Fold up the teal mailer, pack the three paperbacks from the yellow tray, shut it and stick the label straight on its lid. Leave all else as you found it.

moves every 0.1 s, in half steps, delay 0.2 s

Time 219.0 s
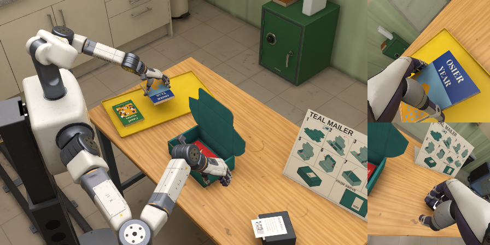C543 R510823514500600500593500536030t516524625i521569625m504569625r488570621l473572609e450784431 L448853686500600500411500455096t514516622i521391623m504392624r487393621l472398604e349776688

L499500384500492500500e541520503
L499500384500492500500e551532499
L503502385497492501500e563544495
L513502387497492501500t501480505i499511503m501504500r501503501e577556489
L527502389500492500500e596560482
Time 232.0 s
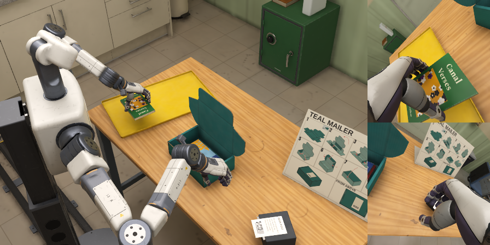C543 R510823514500600500593500536030t516524625i521569625m504569625r488570621l473572609e450785431 L432851653500600500413500450096t515515622i521400624m504399626r487399621l472404607e349779687

L581502417500496500500t499481504i500514502r501504501
L580502419500496500500
L581502417500496500500
L581500417500496500500
L579500418501496498500e617538443
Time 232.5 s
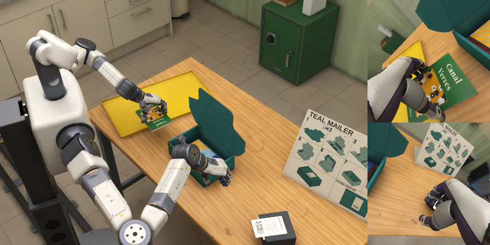C543 R510823514500600500593500536030t516524625i521569625m504569625r488570621l473572609e450785431 L452852632500600500415499447096t515515622i521400624m504399626r487399622l472404607e380797682

L579500418501496498500
L580500419500496500500
L580502419500496500500
L580502419500496500500
L582502419501496498500e585510418
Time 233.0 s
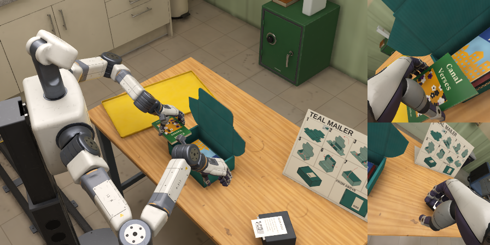C543 R510823514500600500593500536030t516524625i521569625m504569625r488570621l473572609e450785431 L472852612499600500417499444096t515515622i521400624m504399626r487399622l472404607e407806665

L578504426e575502421
L576506434501498498500e563498426
L565508447
L553508460
L535506475t498482504
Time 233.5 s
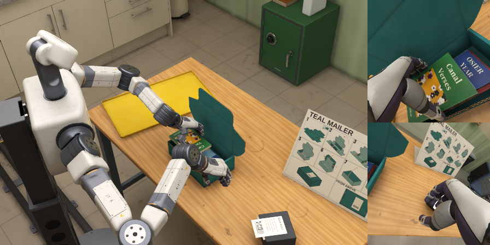C543 R510823514500600500593500536030t516524625i521569625m504569625r488570621l473572609e450785431 L490853595500600500419500442096t515515622i521400624m504399626r487399622l472404607e423807649

L518502489
hold
hold
hold
L505510504
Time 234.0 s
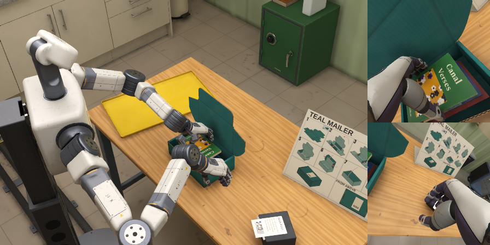C543 R510823514500600500593500536030t516524625i521569625m504569625r488570621l473572609e450785431 L498854589500600500419500441096t514515622i521400624m504399626r487399622l472404607e428807641

L510522507
L508540507t500482505i500515503r500503501
L503548505
L500548500
L500542500e495512494
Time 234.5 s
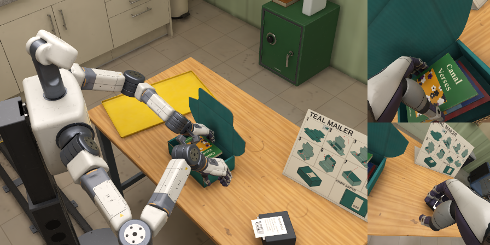C543 R510823514500600500593500536030t516524625i521569625m504569625r488570621l473572609e450785431 L499860590500600500419500441096t514516622i521401625m504399626r487399622l472404607e427810641

L500534500e497508495
L502522501
L500512500t501482505i499514502r500502500
hold
hold
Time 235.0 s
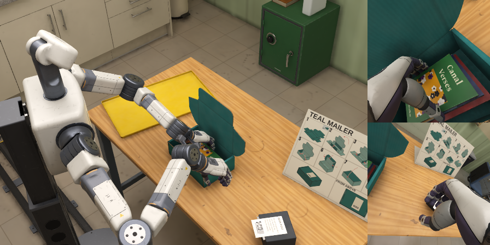C543 R510823514500600500593500536030t516524625i521569625m504569625r488570621l473572609e450785431 L500868590500600500419500441096t514516621i521401625m504399626r487400622l472404607e426812639

L499506502500500500500
Lt502481505
L500500500
hold
hold
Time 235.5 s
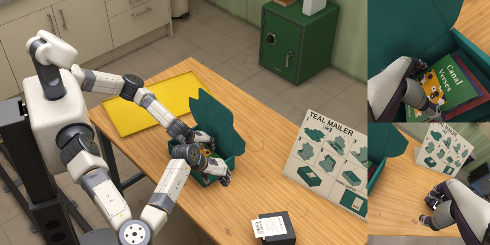C543 R510823514500600500593500536030t516524625i521569625m504569625r488570621l473572609e450785431 L500868590500600500419500441096t514516622i521401625m504399626r487400622l472404607e426812639

hold
L500500500500500500500
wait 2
Lt503481505r500503500
Lt502487504i499509501m500501500r500502500
Lt500496501i500503500r500501500
Lt499501499i500499500m500499500r500498500l500499499
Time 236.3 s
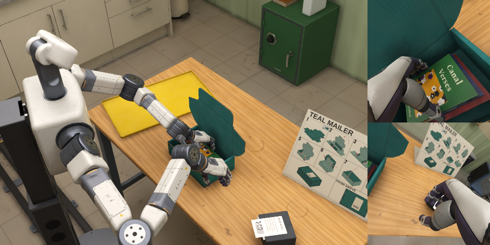C543 R510823514500600500593500536030t516524625i521569625m504569625r488570621l473572609e450785431 L500868590499600500419499442096t515516622i521401625m504399626r487400622l472404607e426812639

Lt499504498i500500501m500496500r500497500l500497499
Lt499505497i500498501m500495499l500496498
Lt500503498r500496500
Lt500499500i500497499
Lm500499500
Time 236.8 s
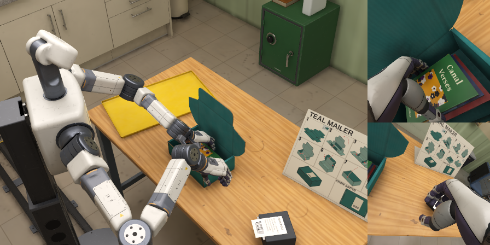C543 R510823514500600500593500536030t516524625i521569625m504569625r488570621l473572609e450785431 L500868590500600500419500442096t514520620i521398625m504396626r487397622l472402605e426812639

Lt501497502i500497499m500498500r500498500l500499499
Lt501497502i500495498m500497499r500496499l500494496
Lt501497501l500493496
Lt500497501
Lt501499500m500498499
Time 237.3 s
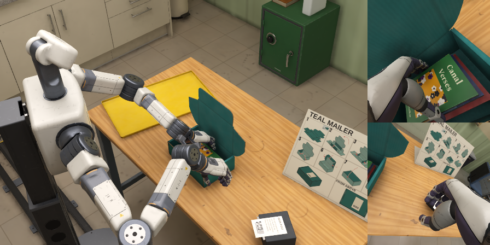C543 R510823514500600500593500536030t516524625i521569625m504569625r488570621l473572609e450785431 L500868590500600500419500442096t515518621i521393624m504393625r487392621l472397603e426812639

Lm500498499
Lt500499500
Lt501498499m500497499
L500496500t501498499
L498482499
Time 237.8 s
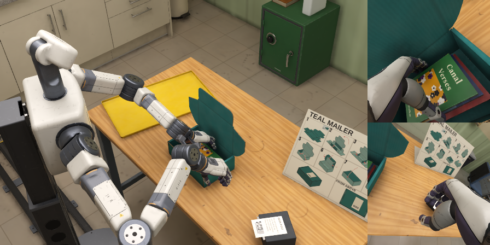C543 R510823514500600500593500536030t516524625i521569625m504569625r488570621l473572609e450785431 L500868590500600500419500442096t516517621i521391623m504393624r487391621l472393601e426812639

L496462499t499500501
L492438498m500498500
L484422491t498501501
L458424480500502500500m500501501e506478514
L435440481500508500500t499500500m500501500e496484526
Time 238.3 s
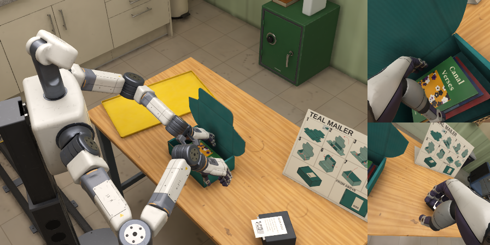C543 R510823514500600500593500536030t516524625i521569625m504569625r488570621l473572609e450785431 L499861590500600500419500441096t516516621i521391623m504390623r487391621l472393601e426810641

L420466512500520500500t500499500m500501500e469488559
L418488552499532502500
L422500580499538502500
L424508587499540502500
L427508586499538502500e391468604
